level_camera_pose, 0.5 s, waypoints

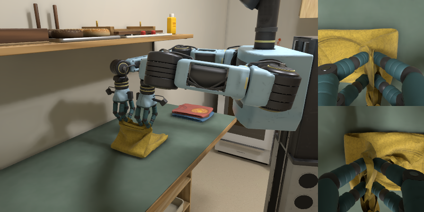R -153 381 980, 4 100 -3, 53 0 85, 1, tips 19 -9 132, 19 8 131, -19 6 129, -19 -11 129. L -58 382 921, -7 100 5, -53 0 -85, 1, tips 18 7 132, 19 -10 131, -19 -9 133, -19 8 133. Base. Camera 1315, 0 32 95, 100 1 0
R462595495504600497553500585001t500500500i500500500m500500500r500500500 L485595480493600505447500415001t500500500i500500500m500500500r500500500 B500500500

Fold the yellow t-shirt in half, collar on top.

R464598499504600497553501585000t500529481i500462469m500467475r500534477 L488598484493600505447500415000t501471481i500538471m500541467r500458466
